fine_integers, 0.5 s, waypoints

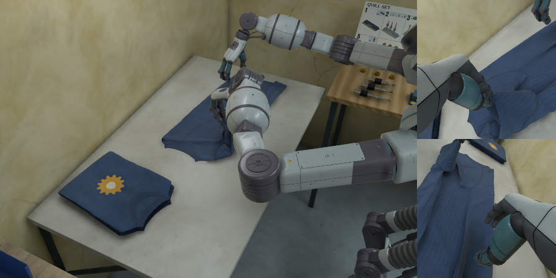R 904 -351 903, -3 -8 -100, 41 91 -9, 74, tips 21 10 153, 29 105 155, 6 105 155. L 799 8 937, 0 1 -100, -99 16 0, 0, tips 21 -48 155, 30 -65 156, 6 -62 155. Base. Camera 253 1228 1989, 34 -67 -66, -90 -44 -1
90405,-35135,90289,-6519,-30580,1326,7406,2139,1044,15350,2950,10498,15468,609,10483,15485,79907,835,93746,-20333,23923,84,0,2111,-4784,15452,3025,-6536,15560,621,-6173,15485,0,0,0

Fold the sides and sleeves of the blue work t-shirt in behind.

90406,-35143,90313,-6500,-30583,1312,7452,2152,1018,15348,2945,10520,15468,613,10505,15489,83469,382,90318,-20327,23891,38,0,2216,-6288,14987,2938,-5497,15178,649,-5821,15319,11,-1,0
